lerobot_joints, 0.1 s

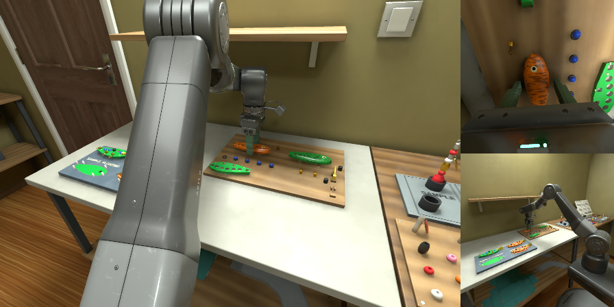R joints -12 55 51 0 74 103, 715 71 32, -1 0 -100, -100 1 1, 64. Torso joints 338. Base. Camera 67 -121 421, 78 34 -53, 38 -93 -3
{"j1.pos": -11.9, "j2.pos": 55.0, "j3.pos": 51.3, "j4.pos": 0.1, "j5.pos": 73.9, "j6.pos": 102.5, "grip.pos": 58, "t1.pos": 337.8, "forward.pos": 0.0, "left.pos": 0.0, "turn_left.pos": 0.0}

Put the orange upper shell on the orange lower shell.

{"j1.pos": -11.9, "j2.pos": 55.0, "j3.pos": 51.4, "j4.pos": 0.0, "j5.pos": 73.9, "j6.pos": 102.5, "grip.pos": 37, "t1.pos": 337.8, "forward.pos": -0.1, "left.pos": 0.0, "turn_left.pos": 0.0}
